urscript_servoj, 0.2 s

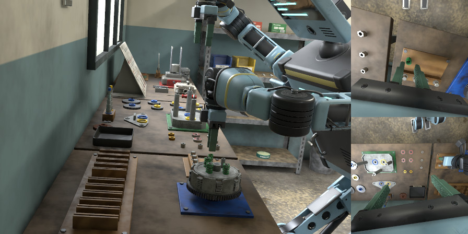R joints 169 49 -97 93 -59 114 -131, 458 -295 362, 0 0 -100, 0 100 0, 110. L joints 120 5 -84 89 86 -94 71, 482 -53 60, 0 -1 -100, 22 98 -1, 26. Torso joints 289. Base. Camera 946 1064 434, -28 -93 -24, -96 27 8
servoj([2.9428, 0.8553, -1.6918, 1.6159, -1.0210, 1.9979, -2.2904]) # right
rq_move(0) # right
servoj([2.0977, 0.0851, -1.4691, 1.5483, 1.4960, -1.6493, 1.2365]) # left
rq_move(195) # left
set_torso([0.289])
set_base([0.000, 0.000, 0.0000])

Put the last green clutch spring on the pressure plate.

servoj([2.0921, 0.0825, -1.4720, 1.5505, 1.4896, -1.6444, 1.2398]) # left
set_base([0.000, 0.000, 0.0001])
